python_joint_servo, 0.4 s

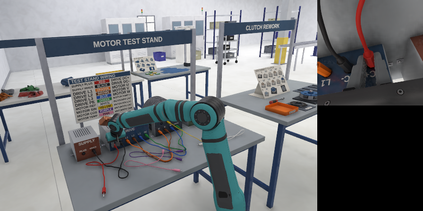R joints -27 9 102 -19 44 38, 768 299 53, 50 0 -87, 1 100 0, 16. Base. Camera -437 643 735, 82 -46 -33, -51 -86 -5
arm.servo_j([-0.465, 0.156, 1.775, -0.333, 0.766, 0.665])
arm.gripper.move(0.016)
base.move(0.000, 0.000, 0.000)

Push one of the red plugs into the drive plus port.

arm.servo_j([-0.460, 0.168, 1.765, -0.344, 0.750, 0.669])
arm.gripper.move(0.010)
